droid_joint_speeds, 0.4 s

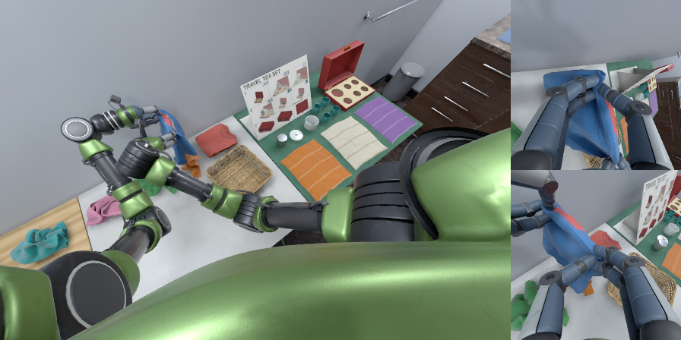R joints -56 30 96 -29 -80 133, 555 180 1078, 70 -42 -58, -35 -91 23, 0, tips 0 -7 142, 12 4 147, -12 -3 143. L joints 20 24 99 81 -89 95, 672 226 1078, 57 -49 -66, -1 -81 59, 0, tips 0 9 145, 12 -4 146, -12 -4 146. Torso joints 618. Base. Camera 91 -14 1603, 42 -12 -90, -27 -96 0

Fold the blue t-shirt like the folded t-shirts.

[-0.01, 0.00, 0.01, -0.01, -0.01, 0.00, 1.00, 0.000, 0.000, 0.000, 0.000, 0.000, 0.000, 0.000, 0.000, 0.000, 0.00, -0.01, 0.01, 0.00, 0.00, 0.01, 1.00, 0.000, 0.000, 0.000, 0.000, 0.000, 0.000, 0.000, 0.000, 0.000, 0.000, 0.001, 0.000, -0.001]
